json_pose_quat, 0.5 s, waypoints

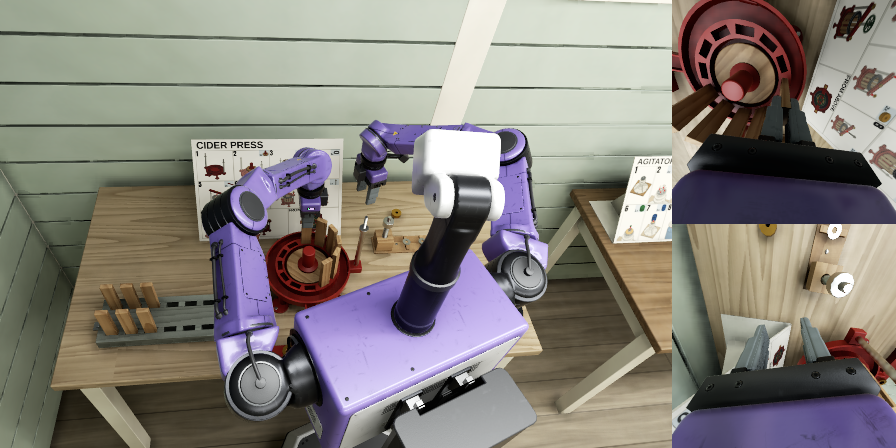R 580 -259 164, 0 0 -100, -100 0 0, 45. L 539 -56 176, 0 0 -100, 94 -33 0, 11. Base. Camera -198 320 1198, 53 -34 -78, -43 -90 9
{"right": {"position": [0.580, -0.259, 0.164], "rotation": [0.001, 0.707, -0.708, 0.002], "gripper": 0.045}, "left": {"position": [0.539, -0.056, 0.176], "rotation": [0.001, 0.815, 0.579, 0.001], "gripper": 0.011}, "base": [0.000, 0.000, 0.000]}

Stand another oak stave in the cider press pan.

{"right": {"position": [0.581, -0.258, 0.164], "rotation": [0.000, 0.710, -0.705, 0.001]}, "left": {"position": [0.540, -0.055, 0.174], "rotation": [-0.002, 0.815, 0.579, 0.000], "gripper": 0.028}, "base": [0.000, 0.000, 0.001]}
